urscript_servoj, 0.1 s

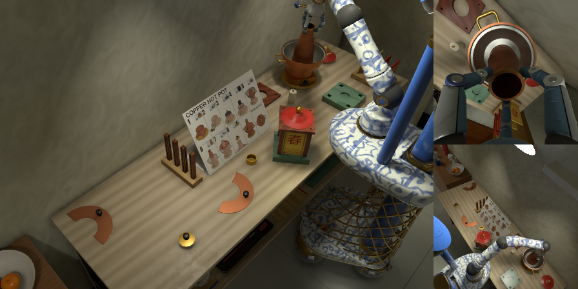R joints -3 43 -51 66 39 79 37, 597 -215 306, 14 2 -99, 17 -99 0, 54, tips 0 -34 147, 30 18 147, -30 19 147. Torso joints 568. Base. Camera -316 1326 1339, 48 -48 -73, -71 -71 0
servoj([-0.0521, 0.7577, -0.8860, 1.1531, 0.6724, 1.3809, 0.6490])
rq_move(158)
set_thumb([0.000, -0.034, 0.147])
set_index([0.030, 0.018, 0.147])
set_middle([-0.030, 0.019, 0.147])
set_torso([0.568])
set_base([0.000, 0.000, 0.0000])

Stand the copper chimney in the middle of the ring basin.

servoj([-0.0510, 0.7562, -0.8861, 1.1481, 0.6714, 1.3860, 0.6512])
rq_move(154)
set_thumb([0.000, -0.036, 0.146])
set_index([0.031, 0.019, 0.147])
set_middle([-0.031, 0.019, 0.147])
set_base([0.000, 0.000, -0.0001])
